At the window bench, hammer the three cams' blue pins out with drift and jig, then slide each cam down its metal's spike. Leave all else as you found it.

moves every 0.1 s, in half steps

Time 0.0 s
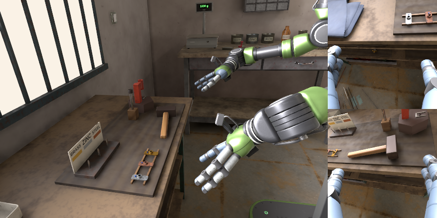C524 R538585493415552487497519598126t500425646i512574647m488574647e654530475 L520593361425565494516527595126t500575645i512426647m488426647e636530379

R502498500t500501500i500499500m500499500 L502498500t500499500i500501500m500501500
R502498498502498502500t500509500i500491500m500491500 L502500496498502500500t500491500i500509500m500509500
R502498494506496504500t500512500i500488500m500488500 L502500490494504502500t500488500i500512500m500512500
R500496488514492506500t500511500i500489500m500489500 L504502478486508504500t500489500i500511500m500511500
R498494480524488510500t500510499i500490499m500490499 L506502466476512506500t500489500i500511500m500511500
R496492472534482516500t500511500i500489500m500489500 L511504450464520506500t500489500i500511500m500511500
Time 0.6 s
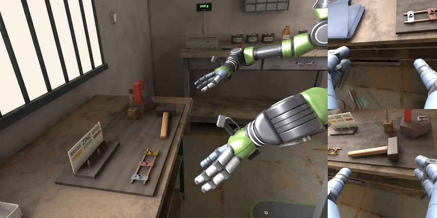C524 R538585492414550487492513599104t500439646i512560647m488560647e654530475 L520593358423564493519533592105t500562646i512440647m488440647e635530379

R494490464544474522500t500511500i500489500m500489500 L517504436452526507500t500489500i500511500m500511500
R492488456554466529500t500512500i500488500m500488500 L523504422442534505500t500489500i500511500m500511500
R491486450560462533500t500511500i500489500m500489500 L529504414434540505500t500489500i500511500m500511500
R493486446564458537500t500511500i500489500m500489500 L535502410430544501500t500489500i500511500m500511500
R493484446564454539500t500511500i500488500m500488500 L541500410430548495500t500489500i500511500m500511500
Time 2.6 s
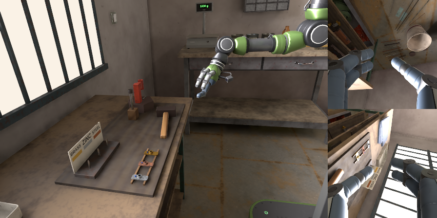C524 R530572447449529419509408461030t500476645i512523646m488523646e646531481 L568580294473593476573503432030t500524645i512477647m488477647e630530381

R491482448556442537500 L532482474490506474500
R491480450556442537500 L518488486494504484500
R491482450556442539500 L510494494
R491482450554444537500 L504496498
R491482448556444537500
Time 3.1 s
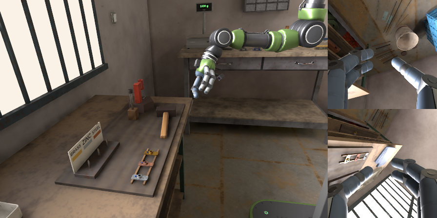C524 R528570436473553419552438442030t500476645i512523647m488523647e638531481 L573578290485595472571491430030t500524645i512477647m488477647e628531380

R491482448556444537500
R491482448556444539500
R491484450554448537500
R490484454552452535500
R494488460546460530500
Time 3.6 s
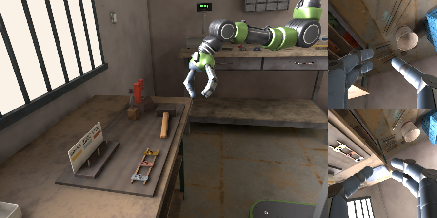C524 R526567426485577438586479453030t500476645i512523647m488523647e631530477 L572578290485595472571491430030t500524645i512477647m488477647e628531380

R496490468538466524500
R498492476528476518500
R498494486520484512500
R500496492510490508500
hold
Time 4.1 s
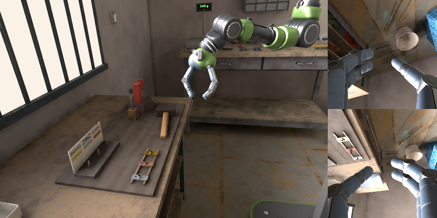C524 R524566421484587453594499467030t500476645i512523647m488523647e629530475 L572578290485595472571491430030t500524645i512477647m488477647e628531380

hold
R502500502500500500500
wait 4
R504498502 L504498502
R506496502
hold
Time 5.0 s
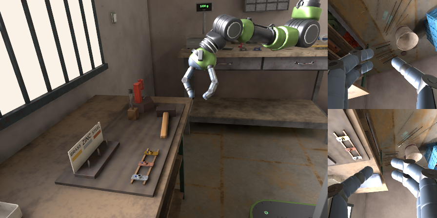C524 R525566421484587453595500468030t500476645i512523647m488523647e629530475 L573578290485595472571491430030t500524645i512477647m488477647e628531380

R504498502 L504498502
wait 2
R502498502
hold
B505496497
B512490492
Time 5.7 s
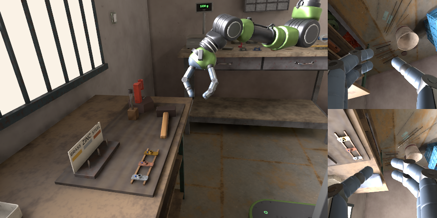C524 R524565422484587453594500467030t500476645i512523647m488523647e629530475 L572578291484595473570492430030t500524645i512477647m488477647e628531381

B520483486
B528477481
B535470477
B541465473
L498498504 B545461469
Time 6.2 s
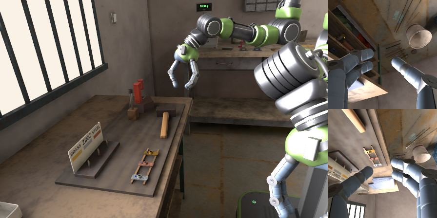C524 R511566452480587454592500460030t500476645i512523647m488523647e621530493 L547578317482595474565491424030t500524645i512477647m488477647e613531399

B549458466
B551455464
B553454464
B553453464
B552455465
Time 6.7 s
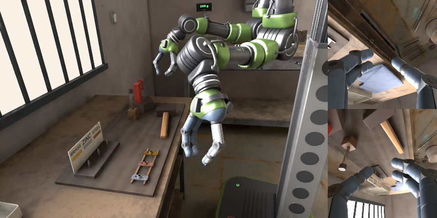C524 R494566500474587457585500448030t500476645i512523647m488523647e609530526 L513578361479595476554491416030t500524645i512477647m488477647e589531433

B549458466
B546461469
B541465471
B535470476
B529476480
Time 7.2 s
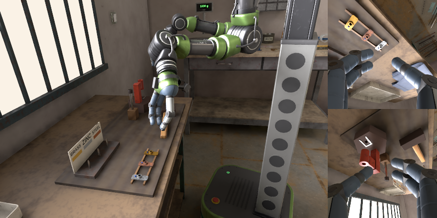C524 R486566539470586460580500440030t500476645i512523647m488523647e603530555 L491578400477595478545491411030t500524645i512477647m488477647e573531465

B522482486
B514489491
hold
hold
hold
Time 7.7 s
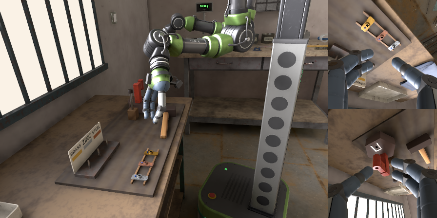C524 R485565547469587461578500438030t500476645i512523647m488523647e602530562 L486578407476595479543491410030t500524645i512477647m488477647e569531474

hold
hold
hold
hold
hold
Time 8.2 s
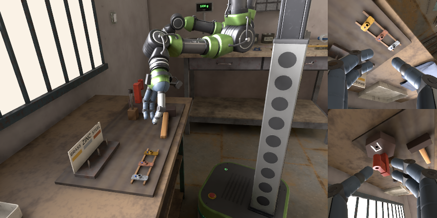C524 R485566547469587461578500438030t500476645i512523647m488523647e602530562 L486578408476595479543491410030t500524645i512477647m488477647e569531473

hold
hold
hold
hold
hold
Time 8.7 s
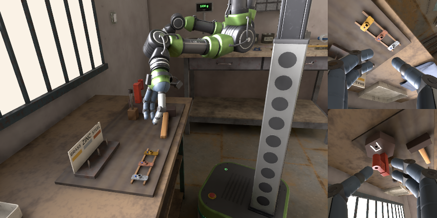C524 R485566547469587461578500438030t500476645i512523647m488523647e602530562 L486578407476595479543491410030t500524645i512477647m488477647e569531473

R494502490 L502502502500504500500
R486504476500502498500 L504508502502508498500
R469508450500504496500 L504518504504516494500
R451514425500508492500 L502530506506526492500
R437518403500508492500 L502544508506538490500
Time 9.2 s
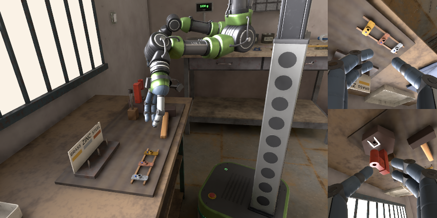C524 R479568538471588462576497436030t500476645i512523647m488523647e596528561 L486582408477596484533492406030t500524645i512477647m488477647e569531474

R431522391502510492500 L502558510508548488500
R431522383504508494500 L502572514508558484500
R435522379504508496500 L504580518508564484500
R439522377506506498500 L508582518506564484500
R443522377506506500500 L510578516504560488500
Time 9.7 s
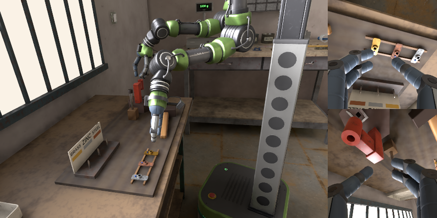C524 R464573513472590466573496431030t500476645i512523647m488523647e576520550 L486598412485599498490496401030t500524645i512477647m488477647e570530475

R449522381506504502500 L510568514502550490500
R457520392506502502500 L508556512502540494500
R471514416504502502500 L508540508502528496500
R483508442 L506528506500518498500
R494504468 L506514504500510498500
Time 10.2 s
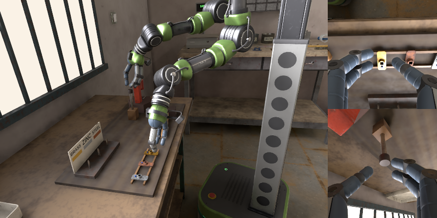C524 R456577494471591470571499430030t500476645i512523647m488523647e562508536 L488608413490599502466499406030t500524645i512477647m488477647e569530475

hold
hold
hold
hold
R500506500 L502508498
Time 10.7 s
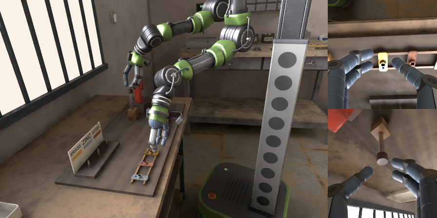C524 R456577493471591469571499430030t500476645i512523647m488523647e561506535 L488609414490599502465499406030t500524645i512477647m488477647e569530475

R500514500 L502516498
R500522500502500502500 L502524500
R502528500 L502526500
R502528500 L500524500
R502522500500498500500 L500518500
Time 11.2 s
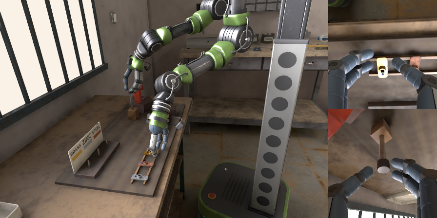C524 R455583493470591470571500430030t500476645i512523647m488523647e558504534 L488614413490599503465499406030t500524645i512477647m488477647e568531474

R502512500 L502510500
hold
hold
R504498502t500503500i500496500m500496500 Lt500496500i500504500m500504500
Rt500504500i500495500m500495500 Li500505500m500505500
Rt500504500i500495500m500495500 Lt500495500i500505500m500505500
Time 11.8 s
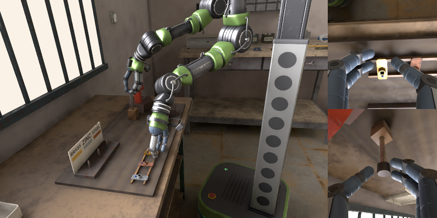C524 R455584493471591470572500430025t500478645i512520647m488520647e557502533 L488615413490599502465499406026t500522645i512480647m488479647e567531474

Rt500504500i500495500m500495500 Lt500495500i500505500m500506500
Rt500504500i500495500m500495500 Lt500495500i500505500m500506500
Rt500504500i500495500m500495500 Lt500495500i500505500m500506500
Rt500504500i500499500m500495500 Lt500495500i500505500m500506500
Rt500501500i500499500m500499500 Lt500495500i500505500m500506500
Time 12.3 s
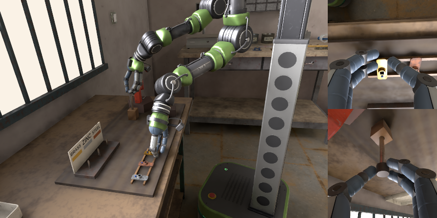C524 R455584493471591470572500430016t500482646i512516647m488514647e557502533 L488615413490599502465499406013t500517646i512487647m488487647e567531474

Rt500504498i500496498m500497498 Lt500494500i500505500m500506500
Rt500508496i500492497m500494497 Lt500494500i500505500m500506500
Rt500508497 Lt500499500i500506500m500506500
L502502502t500498499i500501500m500503499
Lt500494497i500504498m500506497
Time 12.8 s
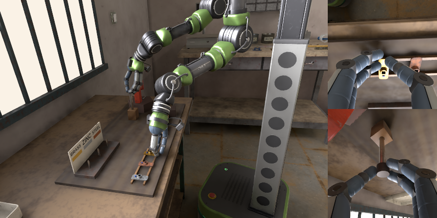C524 R456584493471591470572500430014t500483645i512515646m488514646e557502533 L488614414490599502465499406003t500513646i512493647m488492648e568531474

Rm500494498 Lt500488496i500506497m500509496
Rt500508497 Lt500486494i500508496m500511495
Ri500492497
hold
hold
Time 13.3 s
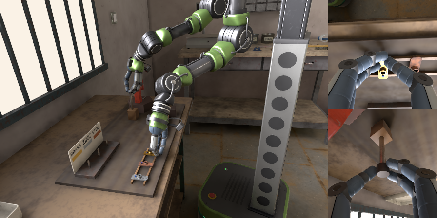C524 R456584493471591470572500430014t500483645i512515646m488514646e557502533 L488614413490599502465499406000t500511645i512500643m488491647e567531474

R502486500t500509497m500493498 L504492502496502504500
R502474500 L504480504494500508500
R502454500 L502462506494500512500
R504440502500500498500i500491497m500493497 L496446514498496514500
R504424502502500496500 L484432532508490514500
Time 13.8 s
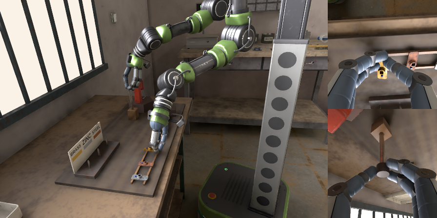C524 R455578493471591470572500430014t500483645i512515646m488513646e560505534 L487610414485599500465494406000t500509644i512500643m488489648e571530476

R508416506502500494500t500510496 L469422550520484514500
R524420526502502494500m500493497 L455416566530480514500
R541426552500506496500 L445414577534478514500
R559434579500508498500m500492497 L439418585536478512500
R571440593500508500500 L437424591536476510500
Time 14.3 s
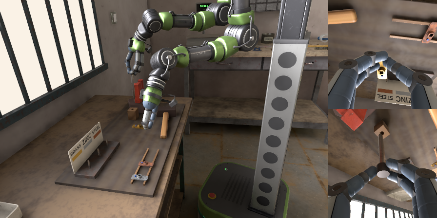C524 R460562500473592471570498429013t500484644i512514646m488513646e567512539 L477593428474595515479509403000t500509644i512500643m488489648e573530476

R577448601500508500500 L433432595536474508500
R581456603500508500500 L429438597534474506500
R581464605500508498500 L425446599532474504500
R581472605500508498500 L425454601532474502500
R581480607500508500500 L425462603532472500500
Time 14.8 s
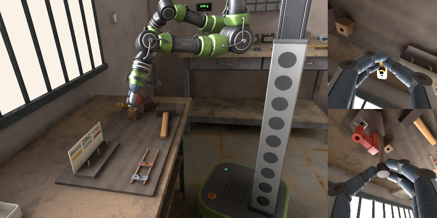C524 R477553521472592473566498425013t500484644i512514646m488513646e583523551 L462580449465588531496532405000t500509644i512500643m488489648e565531470

R583488607500508500500 L425466605530472500500
R585498607500506500500 L425472607528472498500
R583506607502506500500 L427476611526472496500
R579514601502506500500 L429482613526470492500
R571518591 L431488615524470490500
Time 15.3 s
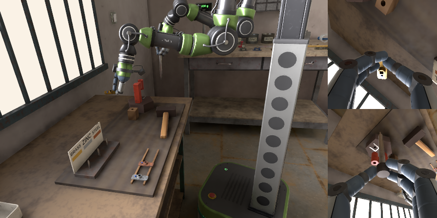C524 R493552544470592475562498421013t500484644i512514646m488513646e601530560 L445575472459582540517550415000t500509644i512500643m488489648e551531469

R555518569500504500500 L435494617522470488500
R538514546 L439500619520470486500
R522506526 L445504623518468484500
L451510625516468482500
L459516628512466480500
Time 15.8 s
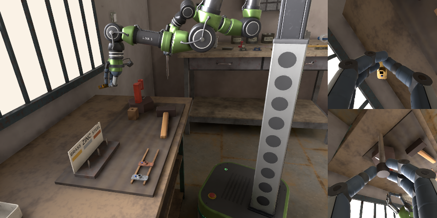C524 R501555554469592475560498420013t500484644i512514646m488513646e610531562 L432575498458580542540558429000t500509644i512500643m488489648e533527473

R502500500 L469522630508466476500
L485526632504464474500
L501532632500464472500
L521536628494466470500
L539540622490466470500
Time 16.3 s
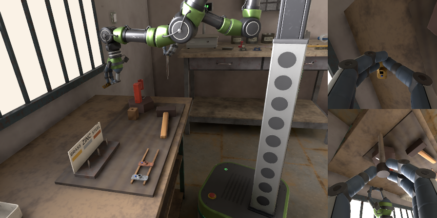C524 R501555554470592475560498420013t500484644i512514646m488513646e610531562 L428582525464587533567549445000t500509644i512500643m488489648e517519486

L561542613484470470500
L577544603480472472500
L593542591478474474500
L603540579476476476500
L613538569474480478500
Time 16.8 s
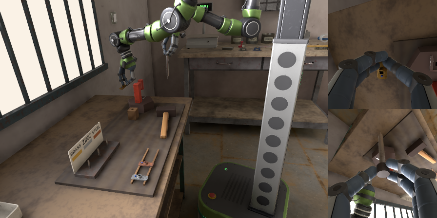C524 R501555554470592475560498420013t500484644i512514646m488513646e610531562 L444592547477596514586527456000t500509644i512500643m488489648e512511501

L615536559474484480500
L615534549474486482500
L608528539476488486500
L586520527482492490500
L560512519488494492500
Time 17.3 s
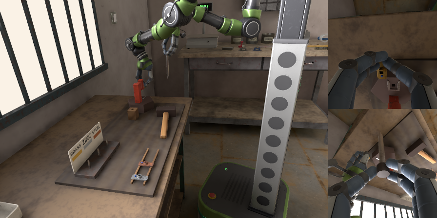C524 R501555554470592475560498420013t500484644i512514646m488513646e610531562 L467599557489599494592508462000t500509644i512500643m488489648e515507512

L534506508
hold
hold
hold
hold
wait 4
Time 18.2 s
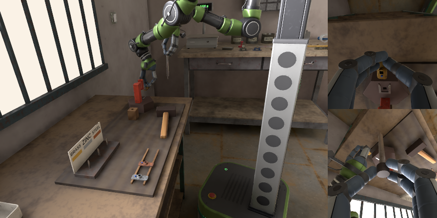C524 R501555554470592475560498420013t500484644i512514646m488513646e610531562 L471600558491599492593505463000t500509644i512500643m488489648e515506514

L498502488500498500500
L496506478500496502500
L494514464500494502500
L492518458502494502500
L492518456
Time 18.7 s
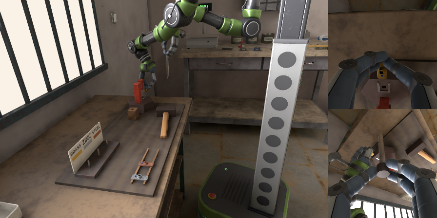C524 R501555554470592475560498420013t500484644i512514646m488513646e610531562 L470603553491599491594506466000t500509644i512500643m488489648e516508511

L492514462500496502500
L494508466
L496504470
L498502472500500500500
L498500472
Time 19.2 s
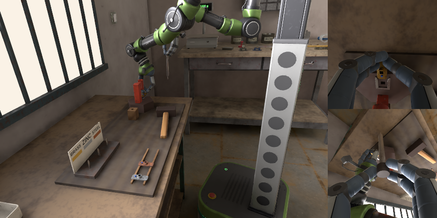C524 R501555554470592475560498420013t500484644i512514646m488513646e610531562 L468605546490599491594506468000t500509644i512500643m488489648e517512506

L496498474
L496498476
L496498476
L496498476
L496498478
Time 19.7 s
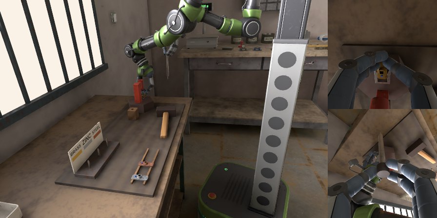C524 R501555554470592475560498420013t500484644i512514646m488513646e610531562 L467605541490599492594506468000t500509644i512500643m488489648e518514502

L498498480t500490496
Lt500495498i500496501m500509496
L500498492t500505500i500487503m500498498
Lt500512501i500481503m500492498
Lt500513501i500483502m500490498
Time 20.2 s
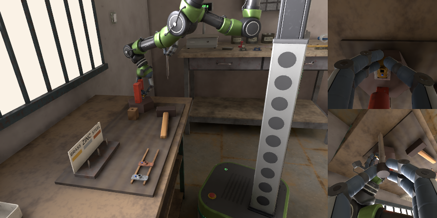C524 R501555554470592475560498420013t500484644i512514646m488513646e610531562 L466605539490599492594506468007t500513645i512490646m488488647e519515501

Lt500509501m500491500
hold
hold
Lt500503500i500497500m500497500
L504496506504500504500
L506494514508502506500t500502500
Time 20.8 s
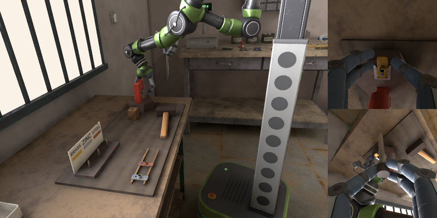C524 R501555554470592475560498420013t500484644i512514646m488513646e610531562 L466605539490599492594507468028t500524646i512478646m488478646e519516500

L510490528514504512500
L512486536518504514500
L510484536518504514500
L510488528514504512500
L506492516
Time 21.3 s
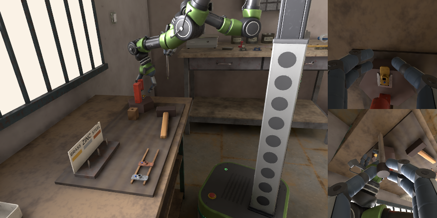C524 R501555554470592475560498420013t500484644i512514646m488513646e610531562 L468603545481598503592519466030t500524646i512477646m488477646e526520497

hold
L502498502502500500500
hold
hold
hold
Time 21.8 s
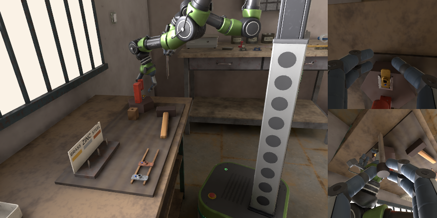C524 R501555554470592475560498420013t500484644i512514646m488513646e610531562 L468602547480598505592520466030t500524646i512477646m488477646e527521497

hold
L504498500502504502500t500504500i500495500m500496500
L506496500506508502500t500506500i500494500m500494500
L508492500514518504500
L512488500520526506500
L518486498528538508500
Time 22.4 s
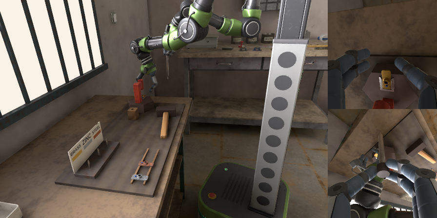C524 R501555554470592475560498420013t500484644i512514646m488513646e610531562 L469601547479597513588524460041t500530646i512472646m488472646e530523494

L520484494534548510500
L524480486538560512500
L524476478540568516500
L524476466538572518500
R500498498 L524476458534576520500
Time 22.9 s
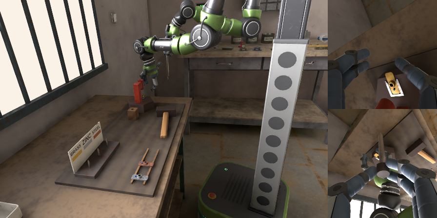C524 R501555554470592475560498420013t500484644i512514646m488513646e610531562 L473597545483587546562546437042t500530646i512471646m488471646e542528482

R492496494500502500500 L525478450530578522500
R480492488500504498500 L523478444526580524500
R460484476500508498500 L523482436522582526500
R442474463500510498500 L521484428516582526500
R432466453500512498500 L521486424512582526500
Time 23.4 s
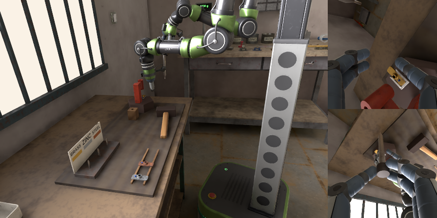C524 R495553551470592476557498418013t500484644i512514646m488513646e603530561 L478593533503575566511565425042t500530646i512471646m488471646e552531473

R431460447500514500500 L521488420508582526500
R431458445500516500500 L523494416504582528500
R431456445500516500500 L525498414500584528500
R431460445500516500500 L525502412496584528500
R429466447500516500500 L525508412492584528500
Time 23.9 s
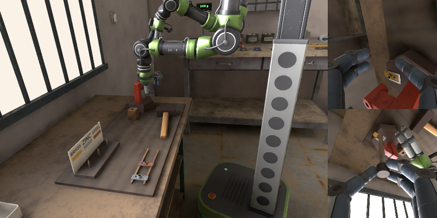C524 R480545539468592479548497412013t500484644i512514646m488513646e584524555 L483592515527576559455564438042t500530646i512471646m488471646e558531470

R427476451500516502500 L527514412488582528500
R426486455500514502500 L529522412486582528500
R438496467500512504500 L531528414482580528500
R456500478 L533534416478580526500
R478502490500506502500 L533538424476574524500
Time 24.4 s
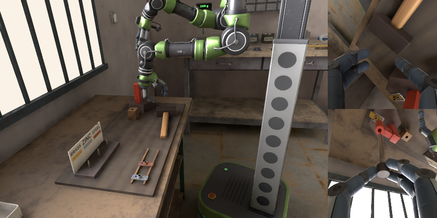C524 R465543530465592483539498408013t500484644i512514646m488513646e570517548 L488597496538588530416546472042t500530646i512471646m488471646e567531468

L531540432476568522500
L529538446478556520500
R502498502 L522534458482544516500
L518524472486532512500
L512516480492520508500
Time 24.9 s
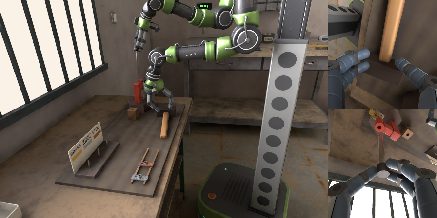C524 R464543530465592484538498408013t500484644i512514646m488513646e569516548 L494605484533595502405533502042t500530646i512471646m488471646e575530466

L508508490496512504500
L504504496498504502500
R504498500
hold
hold
